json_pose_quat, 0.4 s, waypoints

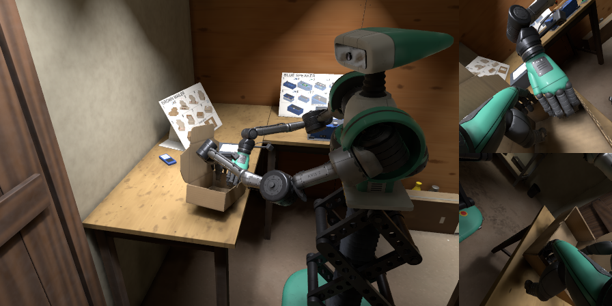R 460 -135 827, 21 -4 -98, 3 100 -4, 50, tips 15 19 124, 21 86 125, 4 82 125, -13 80 122, -27 81 109. L 529 -99 881, 0 -9 -100, 5 99 -9, 49, tips 15 -18 124, 22 -89 126, 4 -76 125, -13 -76 122, -28 -78 110. Base. Camera 262 979 1572, 18 -87 -46, -98 -20 -1
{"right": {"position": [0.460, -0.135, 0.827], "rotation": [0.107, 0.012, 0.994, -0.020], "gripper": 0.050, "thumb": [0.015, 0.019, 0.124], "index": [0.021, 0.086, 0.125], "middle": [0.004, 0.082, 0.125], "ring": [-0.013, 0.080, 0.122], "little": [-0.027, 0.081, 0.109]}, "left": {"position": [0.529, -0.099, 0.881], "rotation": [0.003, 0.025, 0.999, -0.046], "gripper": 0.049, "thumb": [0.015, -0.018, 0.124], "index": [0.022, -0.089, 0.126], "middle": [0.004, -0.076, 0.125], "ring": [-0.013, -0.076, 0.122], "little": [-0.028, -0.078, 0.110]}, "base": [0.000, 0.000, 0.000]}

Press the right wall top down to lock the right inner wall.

{"right": {"position": [0.463, -0.127, 0.826], "rotation": [0.107, 0.013, 0.994, -0.022], "gripper": 0.049, "thumb": [0.015, 0.018, 0.124], "index": [0.021, 0.090, 0.125], "middle": [0.004, 0.076, 0.125], "ring": [-0.013, 0.076, 0.122], "little": [-0.027, 0.079, 0.109]}, "left": {"position": [0.531, -0.094, 0.866], "rotation": [0.003, 0.021, 0.999, -0.024], "gripper": 0.037, "thumb": [0.015, -0.019, 0.125], "index": [0.020, -0.063, 0.124], "little": [-0.028, -0.078, 0.109]}}
